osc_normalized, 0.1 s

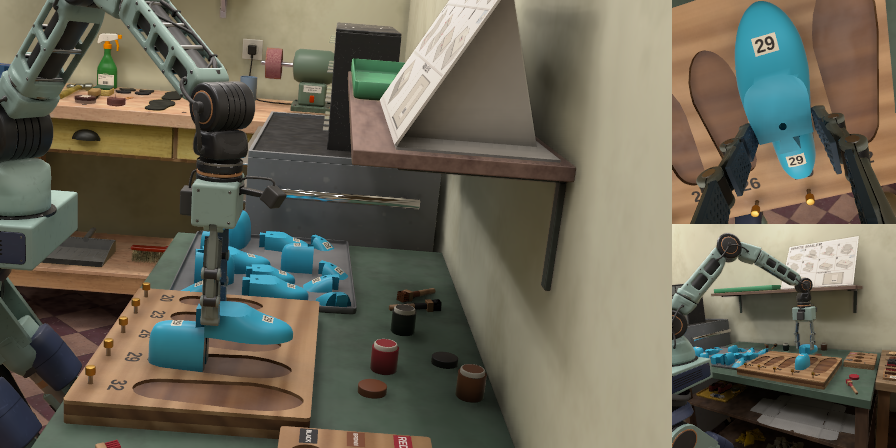R 447 -362 129, 0 0 -100, -1 -100 0, 58. Base. Camera 593 -1533 573, 2 97 -26, 100 0 8

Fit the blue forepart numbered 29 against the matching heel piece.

[0.001, -0.001, -0.048, 0.000, 0.000, 0.000, 0.29, 0.000, 0.000, 0.000]
